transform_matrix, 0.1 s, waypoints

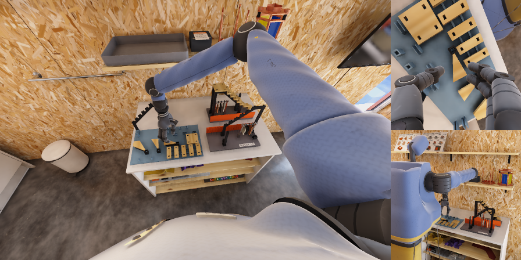R 683 75 100, -13 -4 -99, -82 57 8, 51, tips 0 -37 177, 15 36 178, -15 36 178. Head -9 52. Camera 133 -14 839, 61 -9 -79, -15 -99 0
matrix: -0.563 -0.817 -0.125 0.683 -0.820 0.571 -0.042 0.075 0.105 0.079 -0.991 0.100; gripper: 0.051; thumb: 0.000 -0.037 0.177; index: 0.015 0.036 0.178; middle: -0.015 0.036 0.178
head: -0.149 0.900

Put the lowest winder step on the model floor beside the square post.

matrix: -0.552 -0.825 -0.123 0.688 -0.827 0.560 -0.052 0.106 0.112 0.073 -0.991 0.072; thumb: 0.000 -0.038 0.176
head: -0.133 0.893
